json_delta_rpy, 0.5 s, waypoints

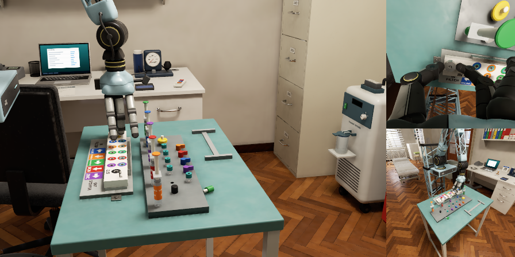R 488 -50 62, 0 0 -100, 0 -100 0, 26, tips 0 -27 176, 30 123 158, 0 23 178, -30 122 159. Camera 395 -1228 466, 25 91 -34, 96 -27 -1

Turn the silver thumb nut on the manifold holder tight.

{"arm": {"position": {"x": -0.8, "y": 1.1, "z": 0.2}, "rotation": {"roll": 0.4, "pitch": 0.3, "yaw": -22.3}, "grip": 0.05, "thumb": {"thumb_x": 0.0, "thumb_y": 10.5, "thumb_z": -3.5}, "index": {"index_x": 0.0, "index_y": -4.7, "index_z": 4.2}, "middle": {"middle_x": 0.0, "middle_y": -16.8, "middle_z": -6.4}, "ring": {"ring_x": 0.0, "ring_y": -3.8, "ring_z": 3.8}}}
